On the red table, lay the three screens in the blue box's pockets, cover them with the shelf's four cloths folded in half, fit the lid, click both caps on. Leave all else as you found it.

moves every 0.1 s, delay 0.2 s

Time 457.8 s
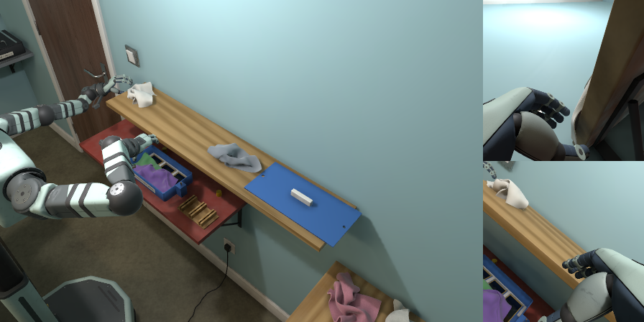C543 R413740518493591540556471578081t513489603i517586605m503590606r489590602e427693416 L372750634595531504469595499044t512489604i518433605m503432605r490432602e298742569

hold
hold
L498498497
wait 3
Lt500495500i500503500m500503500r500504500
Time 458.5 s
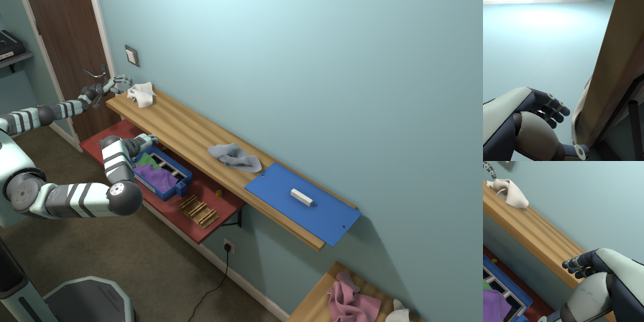C543 R413740518493591540556471578081t513489603i517586605m503590606r489590602e427693416 L372749634595531504469595499044t512489604i518433605m503432605r490432602e298742570

L499497498t500494500i500505500m500505500r500505500
Lr500505500
L499497498t500496500i500504500m500505500r500505500
L500497497t500496500i500504500m500505500r500505500
L500497497t500496500i500504500r500505500
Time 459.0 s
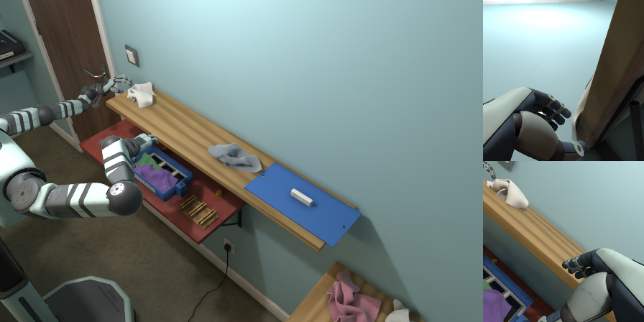C543 R413740518493591540556471578081t513489603i517586605m503590606r489590602e427693416 L372749634595531504469595499034t512484604i518437605m503437605r490437602e298742570

L499497498t500496500i500504500m500505500r500506500
L499497498t500496500i500504500m500504500r500505500
L499497498t500496500i500504500m500504500r500506500
L499497498t500496500i500504500m500505500r500506500
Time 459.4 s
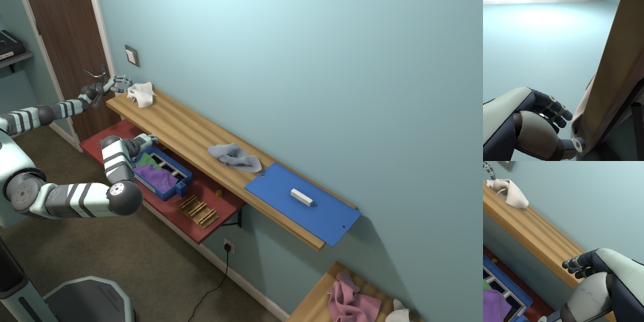C543 R413740518493591540556471578081t513489603i517586605m503590606r489590602e427693416 L372748634595531504469595499024t513479605i518442605m503442605r490444602e298742570

L499497498t500496500i500504500r500506500
L499497498t500495500i500504500m500505500r500506500
L499497497500499500500t500495500i500504500m500505500r500506500
L500497497t500495500i500504500m500505500r500506500
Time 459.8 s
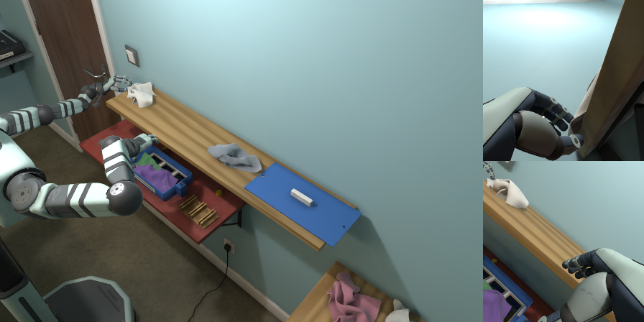C543 R413740518493591540556471578081t513489603i517586605m503590606r489590602e427693416 L372748634595531504469595499015t513475605i518447605m503448605r490451602e298742570

L499497498t500495500i500504500m500505500r500506500
L499497498500500500500t500495500i500504500m500505500r500506499
Lt500495500i500505500m500505500
Lt500495500i500505500m500505500
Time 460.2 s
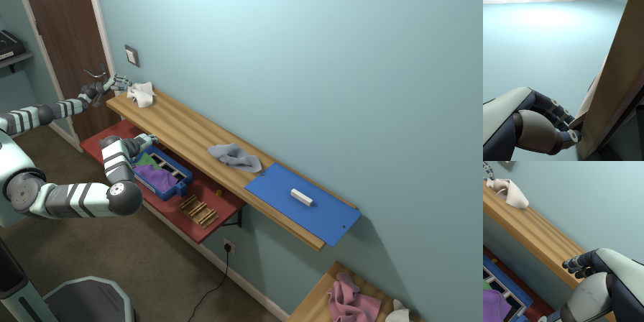C543 R413740518493591540556471578081t513489603i517586605m503590606r489590602e427693416 L372747634595531505469595498004t513469605i518452605m503454605r490458603e297742570

L499498498t500494500i500506500m500506500
Lt500492499i500507499r500501500
Lt500495499i500508498m500505499
Lt500486496i499509497m501506497
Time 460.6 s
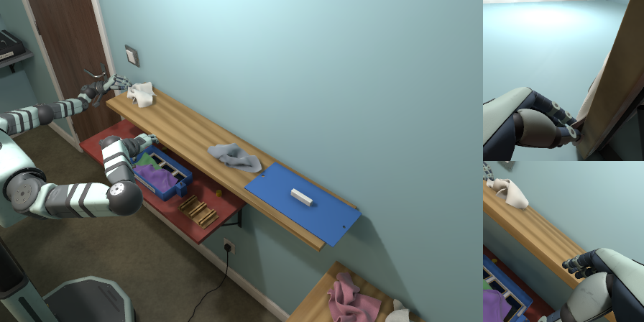C543 R413740518493591540556471578081t513489603i517586605m503590606r489590602e427693416 L373747634595532505468595498000t513468606i518454606m503458607r490461602e297741570

Lt502471489i498515494m501510495
Lt505460480i497520490m502512493
Lt505459478i498522488
Li500524488
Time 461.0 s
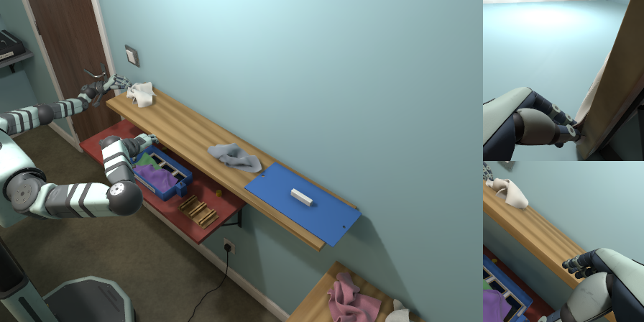C543 R413740518493591540556471578081t513489603i517586605m503590606r489590602e427693416 L373747634595531505469595498000t512466606i516457606m502462605r490462602e297741570

hold
hold
hold
Le497499501
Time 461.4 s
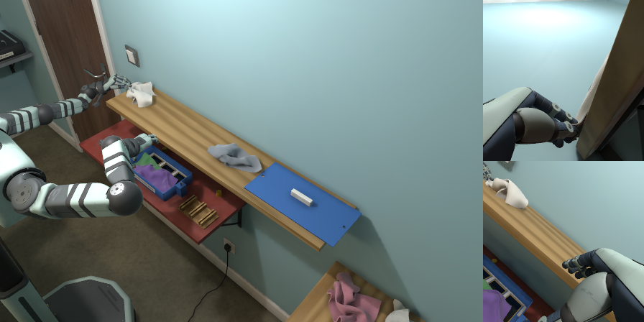C543 R413740518493591540556471578081t513489603i517586605m503590606r489590602e427693416 L373747634595532505468595498000t513463605i518455606m504466603r490462602e297741570

Le492499502
Le491500503
hold
Le496500500
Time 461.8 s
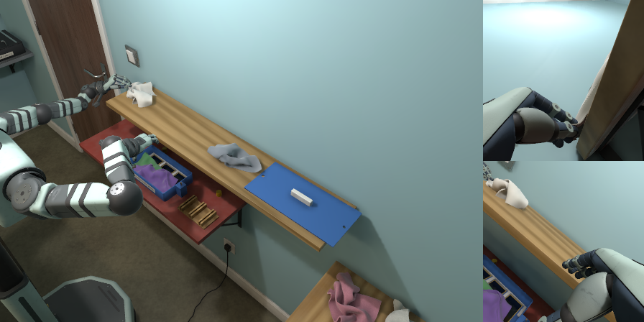C543 R413740518492591540556471578081t513489603i517586605m503590606r489590602e427693416 L373747634595532505469595498000t513463605i519455606m504466603r490462602e295741571

hold
L499498498
L499497498
hold
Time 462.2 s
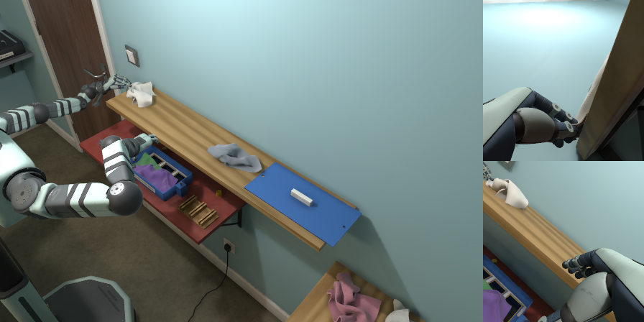C543 R413740518493591540556471578081t513489603i517586605m503590606r489590602e427693416 L373747634595532505468595498000t513463605i519455606m504466603r490462602e292741571

L498498498
L498497498
hold
L499497497500501500500
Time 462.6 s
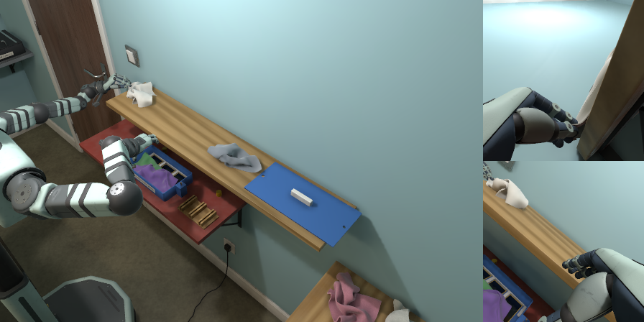C543 R413740518493591540556471578081t513489603i517586605m503590606r489590602e427693416 L372747634595532505468595498000t513463605i519455606m504466603r490462602e292741571

L499494497500500501500
L500491497500499502500
L499486495499499504500
L498481493499498506500
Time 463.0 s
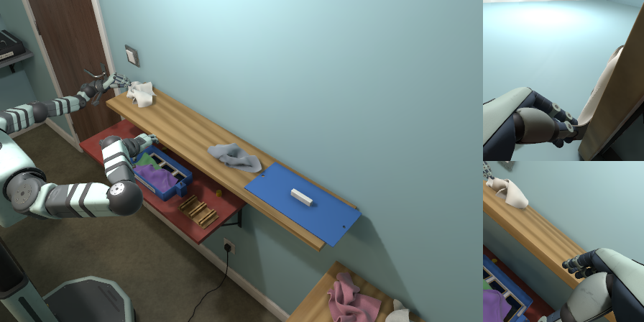C543 R413740518492591540556471578081t513489603i517586605m503590606r489590602e427693416 L372745634594533505467594498000t513463605i519455606m504466603r490462602e291740572

L496477493498496509500
L496476493498496510500
L497474491498496510500
L498473489497495511500
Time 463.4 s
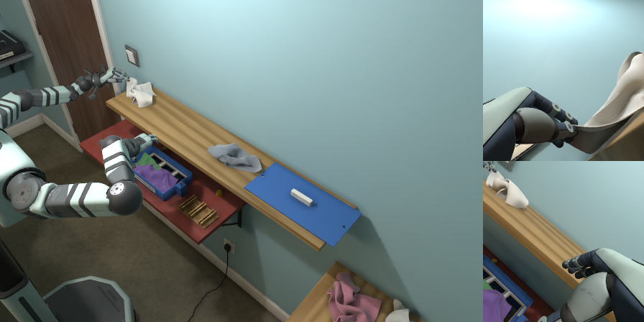C543 R413740518493591540556471578081t513489603i517586605m503590606r489590602e427693416 L372738632590543508457590494000t513462605i519455606m504466603r490462602e277729576

L498471486496495511500
L497469483496495511500
L497467481496494511500
L497465479495494511500
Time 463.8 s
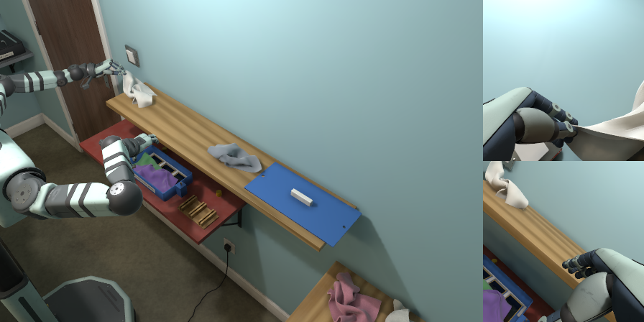C543 R413740518492591540556471578081t513489603i517586605m503590606r489590602e427693416 L370727628581557512445582486000t512462605i519455606m504466603r490462602e265713577

L497465477495494511500
L497466477495494511500t505465480
L497468476495494511500
L497470474494494510500
